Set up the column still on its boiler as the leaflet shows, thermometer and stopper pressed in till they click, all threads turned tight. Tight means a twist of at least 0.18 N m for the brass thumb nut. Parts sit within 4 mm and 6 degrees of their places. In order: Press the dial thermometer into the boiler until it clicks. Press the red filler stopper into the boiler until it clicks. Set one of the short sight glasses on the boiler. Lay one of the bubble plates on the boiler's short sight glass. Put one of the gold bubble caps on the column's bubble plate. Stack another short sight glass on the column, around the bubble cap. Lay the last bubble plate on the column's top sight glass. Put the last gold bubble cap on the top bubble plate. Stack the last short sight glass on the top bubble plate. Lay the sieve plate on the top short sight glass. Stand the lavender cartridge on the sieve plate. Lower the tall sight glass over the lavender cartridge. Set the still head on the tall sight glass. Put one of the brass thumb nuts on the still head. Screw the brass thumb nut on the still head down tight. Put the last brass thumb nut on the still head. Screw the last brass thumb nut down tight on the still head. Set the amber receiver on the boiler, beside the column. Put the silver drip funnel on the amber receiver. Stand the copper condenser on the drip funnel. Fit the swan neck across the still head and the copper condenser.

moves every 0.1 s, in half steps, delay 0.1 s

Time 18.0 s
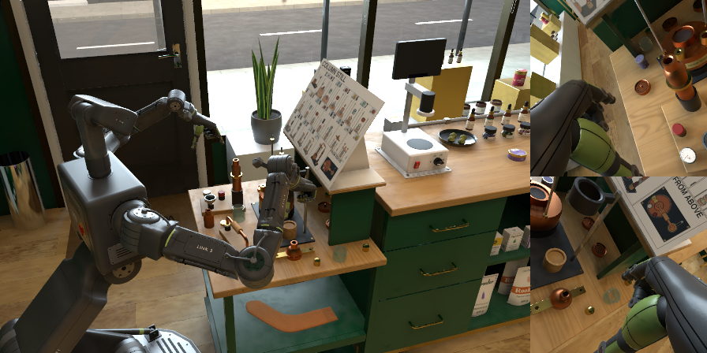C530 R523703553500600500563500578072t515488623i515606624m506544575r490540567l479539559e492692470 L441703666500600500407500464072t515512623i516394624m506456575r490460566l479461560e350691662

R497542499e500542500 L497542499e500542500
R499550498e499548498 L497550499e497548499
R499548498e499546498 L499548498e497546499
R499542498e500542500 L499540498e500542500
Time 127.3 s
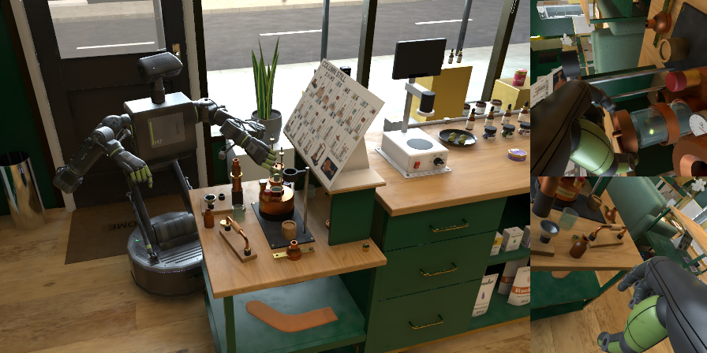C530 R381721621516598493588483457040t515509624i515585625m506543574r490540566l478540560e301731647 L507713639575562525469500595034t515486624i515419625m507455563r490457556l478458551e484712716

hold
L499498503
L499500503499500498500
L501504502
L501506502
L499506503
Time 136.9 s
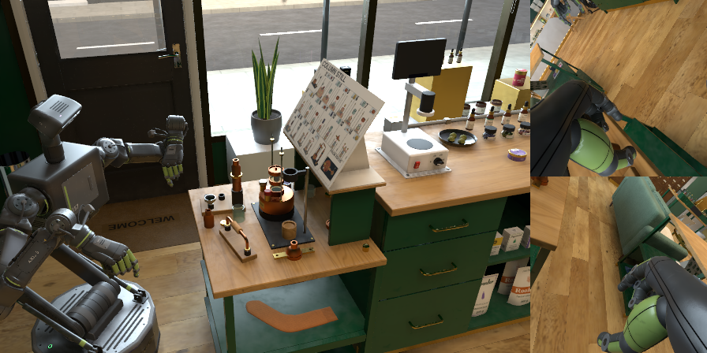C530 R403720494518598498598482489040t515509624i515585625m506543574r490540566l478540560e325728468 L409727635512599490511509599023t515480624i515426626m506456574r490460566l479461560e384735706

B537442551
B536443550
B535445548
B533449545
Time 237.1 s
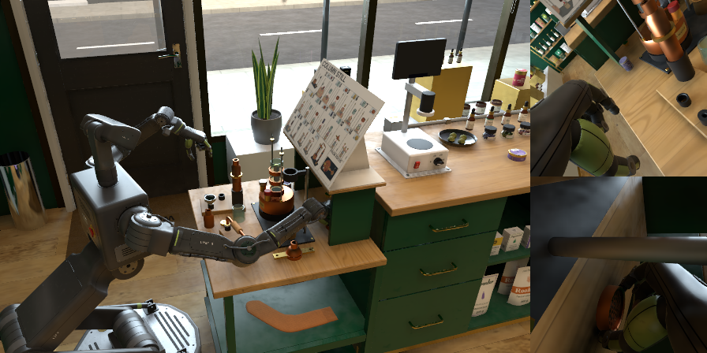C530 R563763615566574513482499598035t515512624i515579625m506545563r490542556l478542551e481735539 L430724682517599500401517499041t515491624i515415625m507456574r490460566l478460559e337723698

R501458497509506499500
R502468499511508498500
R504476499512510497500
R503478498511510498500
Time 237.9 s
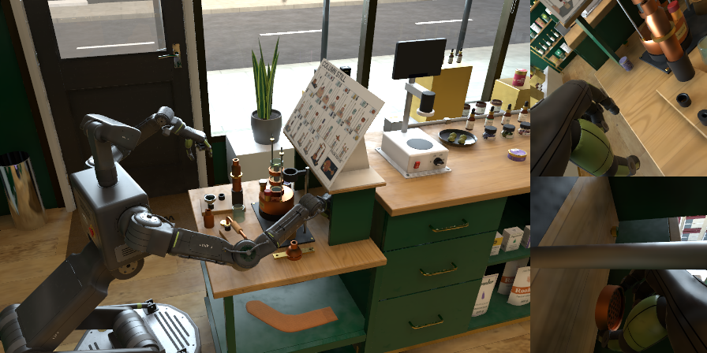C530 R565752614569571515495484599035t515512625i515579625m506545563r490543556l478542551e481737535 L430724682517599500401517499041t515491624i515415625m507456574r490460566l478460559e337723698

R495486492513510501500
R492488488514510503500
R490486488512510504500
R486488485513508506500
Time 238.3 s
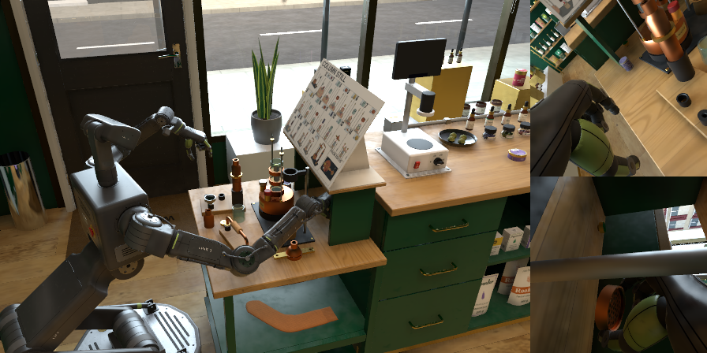C530 R564750612569571516503475597035t515512625i515579625m506545563r490543556l478542551e480740531 L430724682517599500401517499041t515491624i515415625m507456574r490460566l478460559e337723698

R485486484514506507500e496508472
R485488484514506507500e496506472
R486488485514506510500
R486490485516504514500
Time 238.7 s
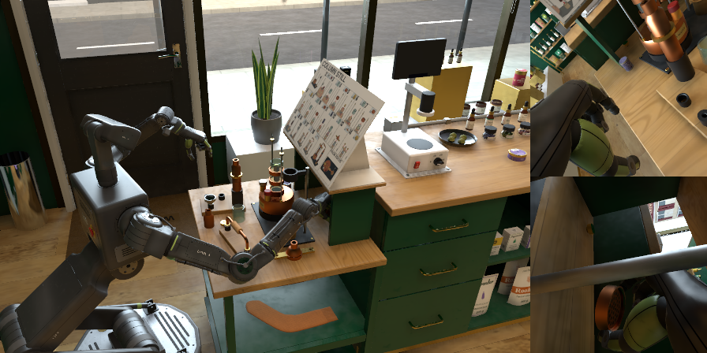C530 R561748609566573521509465593035t515512625i515579625m506545563r490543556l478542551e479741525 L430724682517599500401517499041t515491624i515415625m507456574r490460566l478460559e337723698

R486490485517502515500
R484490486515502516500
R483490492514502517500
R482488495512504518500
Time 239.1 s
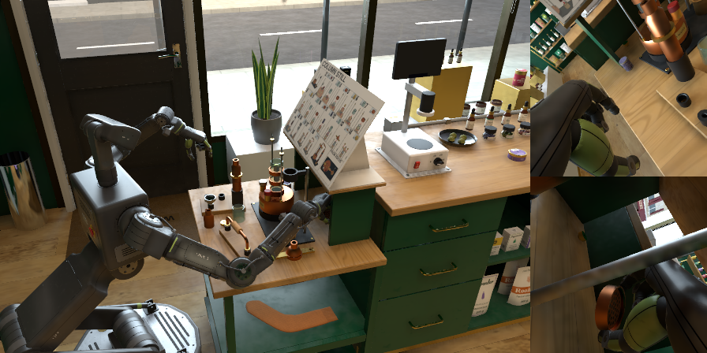C530 R557746607557577528515456589035t515512625i515579625m506545563r490543556l478542551e478743522 L430724682517599500401517499041t515491624i515415625m507456574r490460566l478460559e337723698

R482490495512506518500
R482488495511506521500
R484488494510506522500
R483486492507506522500
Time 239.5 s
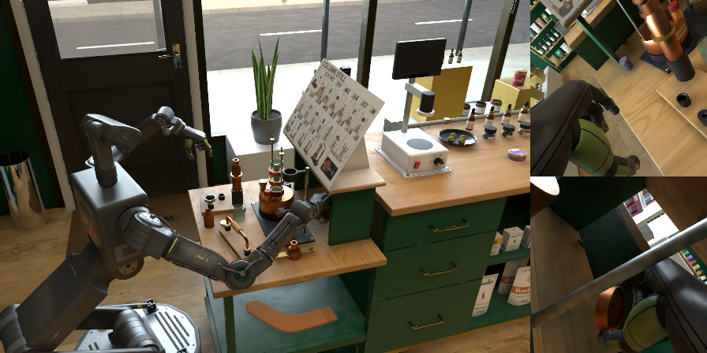C530 R554745606547582532525452584035t515512625i515579625m506545563r490543556l478542551e477743521 L430724682517599500401517499041t515491624i515415625m507456574r490460566l478460559e337723698

R479488485507506522500
R476488478507506522500
R469490467505506518500
R466490458503506515500
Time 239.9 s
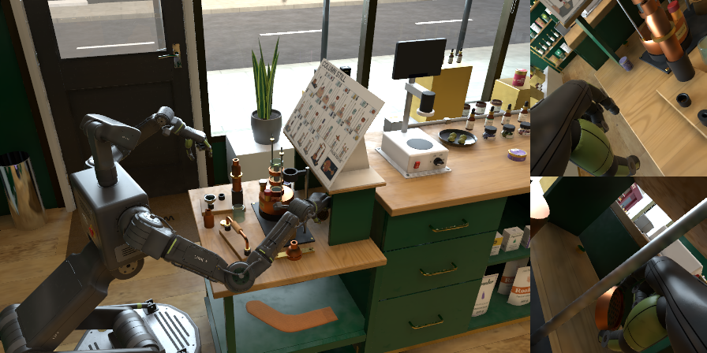C530 R548743602534587535537453580035t515512625i515579625m506545563r490543556l478542551e477743516 L430724682517599500401517499041t515491624i515415625m507456574r490460566l478460559e337723698

R465488446502504513500
R466486434499502513500
R475482418493496512500
R488480405487490513500
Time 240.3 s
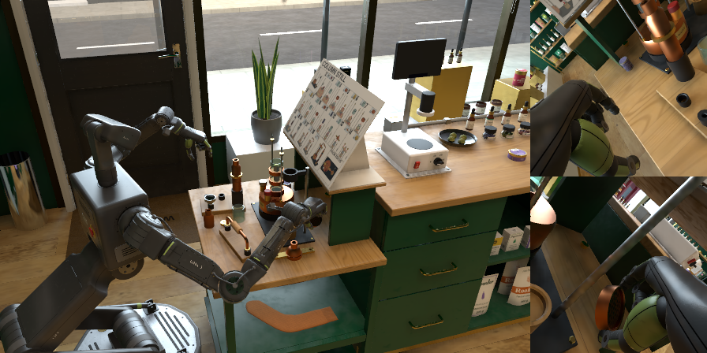C530 R541741588527590533542458580035t515512625i515579625m506545563r490543556l478542551e474741503 L430724682517599500401517499041t515491624i515415625m507456574r490460566l478460559e337723698

R503476405482482512500
R514472415477476508500
R519470426474474505500
R517470431474474500500
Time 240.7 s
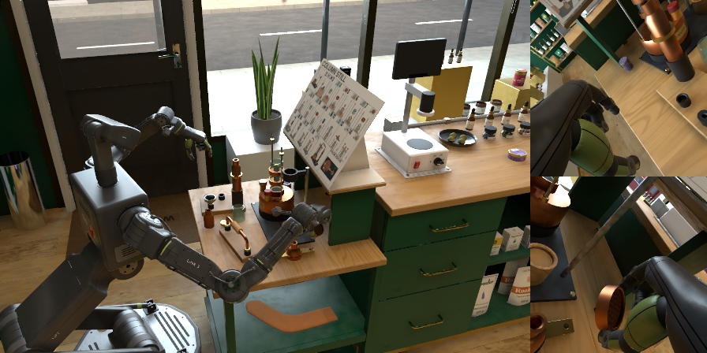C530 R543736569517596522531474591035t515512625i515579625m506545563r490543556l478542551e476732500 L430724682517599500401517499041t515491624i515415625m507456574r490460566l478460559e337723698

R513468432475476495500
R509470432477478491500
R505470435478480488500
R505474442481482489500
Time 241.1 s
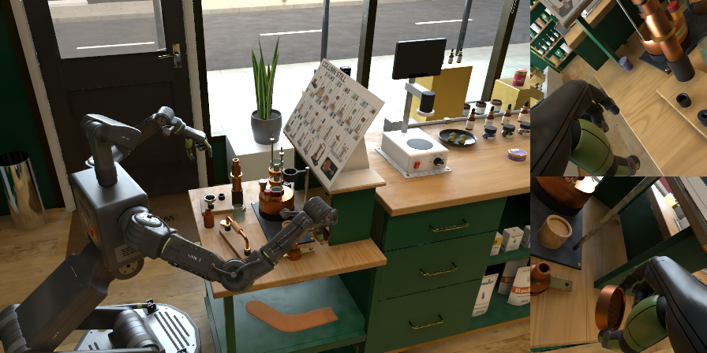C530 R545730554520598508514489598035t515512625i515579625m506545563r490543556l478542551e478724500 L430724682517599500401517499041t515491624i515415625m507456574r490460566l478460559e337723698

R504478455486486490500
R500482467490490492500
R498488482
R498494494497498499500
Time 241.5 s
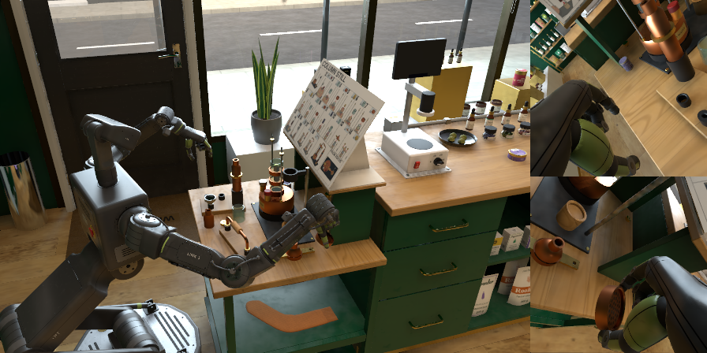C530 R546727546525597503506496600035t515512625i515579625m506545563r490543556l478542551e478721500 L430724682517599500401517499041t515491624i515415625m507456574r490460566l478460559e337723698

hold
hold
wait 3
R497496502
hold
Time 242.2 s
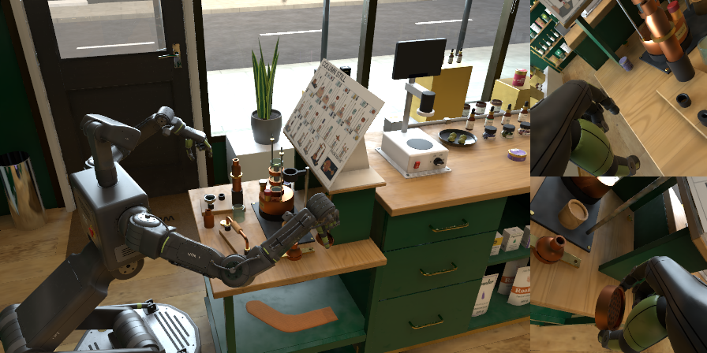C530 R546727546524597502506497600035t515512625i515579625m506545563r490543556l478542551e478720500 L430724682517599500401517499041t515491624i515415625m507456574r490460566l478460559e337723698

hold
R497496499
hold
R487488509499500498500
R469472525499496498500
R449456543497494499500
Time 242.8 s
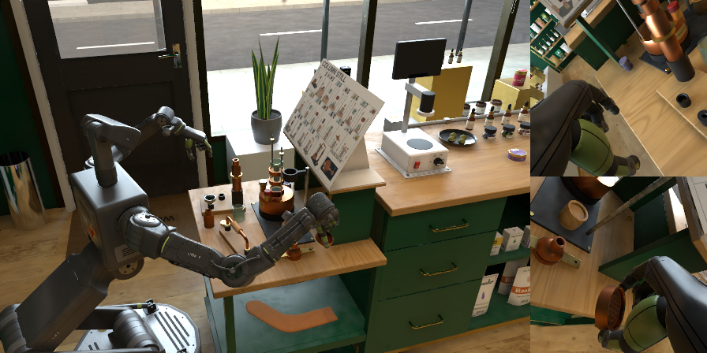C530 R545726548525597502505497600035t515512625i515579625m506545563r490543556l478542551e478720500 L430724682517599500401517499041t515491624i515415625m507456574r490460566l478460559e337723698

R435450554496492498500
R428450561498490497500
R423450562498490497500
R421452561498492497500
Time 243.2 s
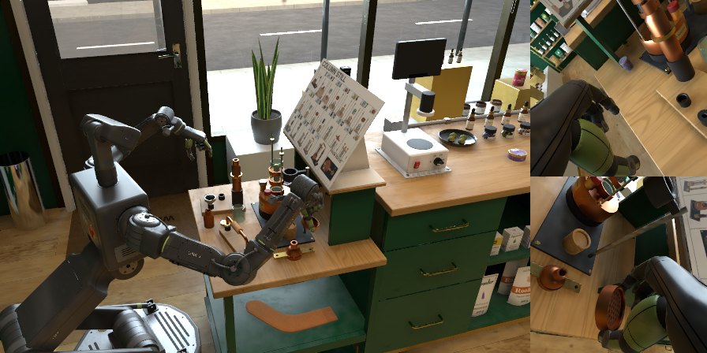C530 R531716560527596501499499600035t515512625i515579625m506545563r490543556l478542551e480719503 L430724682517599500401517499041t515491624i515415625m507456574r490460566l478460559e337723698

R419454562499492496500
R420456564500492493500
R422458567502492492500e512484533
R425460572502492489500t500522497i502480497e510470527
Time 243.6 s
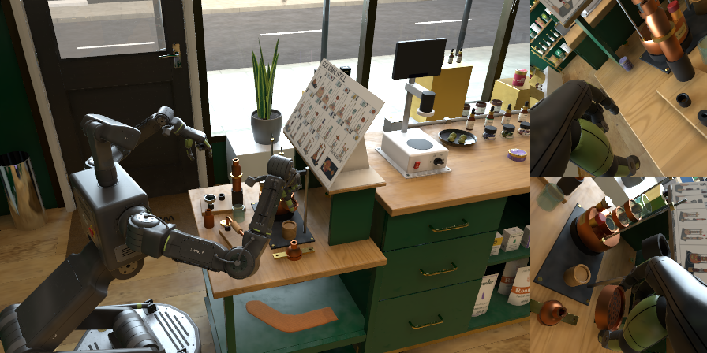C530 R515707574532595502493500600035t515512625i515579625m506545563r490543556l478542551e482717509 L430724682517599500401517499041t515491624i515415625m507456574r490460566l478460559e337723698

R431464578501492487500e511468536
R439468582503492486500e513474553
R447472591505492485500
R459476595504494483500
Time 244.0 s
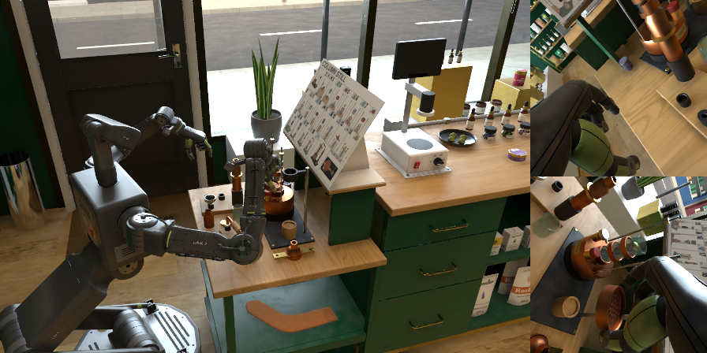C530 R501700591541591505487500599035t514513625i515580625m506545563r490543556l478542551e485711520 L430724682517599500401517499041t515491624i515415625m507456574r490460566l478460559e337723698

R468480602502494482500
R479484604504494481500
R491488604505494478500t502521497i502479497
R507496598506494480500
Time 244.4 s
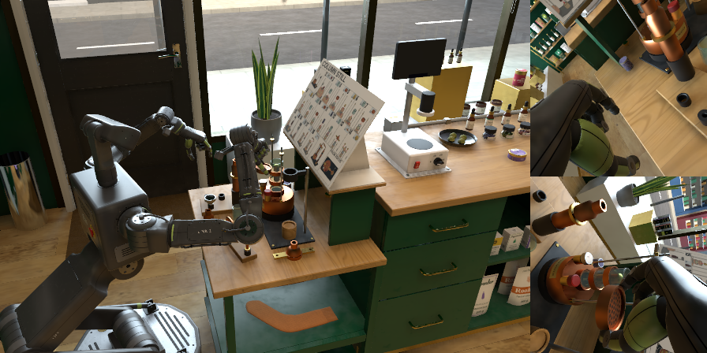C530 R496696614552585509483500599035t514513625i515580625m506545563r490543556l478542551e485706538 L430724682517599500401517499041t515491624i515415625m507456574r490460566l478460559e337723698

R525504593504492481500
R540512579504494483500e491512556
R545518562505496485500
R541522540505496490500
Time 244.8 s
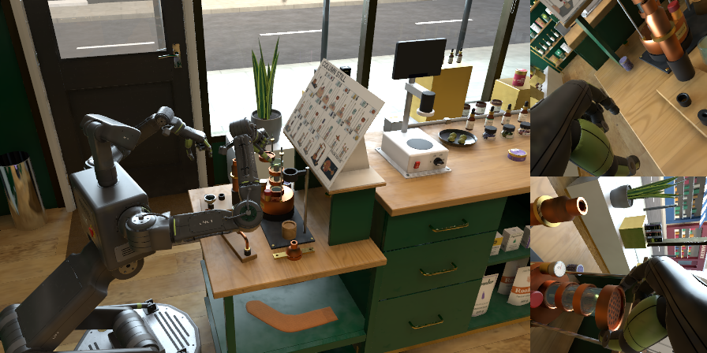C530 R502697633562577513479501598035t515513625i516580626m506545563r490543556l478542551e483708549 L430724682517599500401517499041t515491624i515415625m507456574r490460566l478460559e337723698

R530522521503496493500
R519516507
R507506500
hold
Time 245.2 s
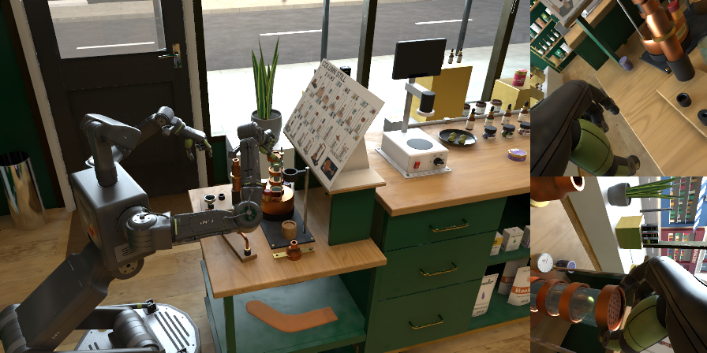C530 R508701638565574515477500597035t515513625i516580626m506545563r490543556l478542551e483710550 L430724682517599500401517499041t515491624i515415625m507456574r490460566l478460559e337723698

hold
Rt503521496
hold
hold
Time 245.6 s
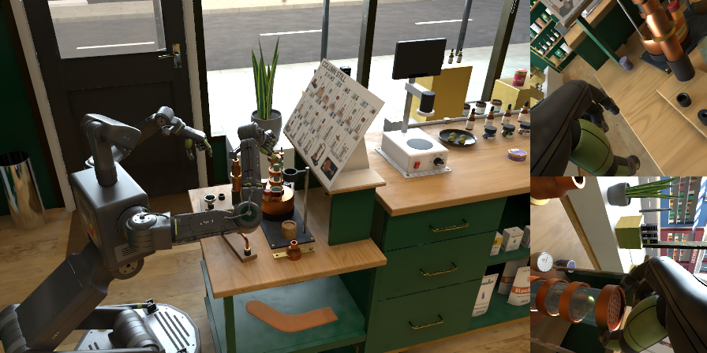C530 R508701638565574515477500597034t516513624i516580626m506545563r490543556l478542551e483710550 L430724682517599500401517499041t515491624i515415625m507456574r490460566l478460559e337723698

R501498494
hold
hold
hold
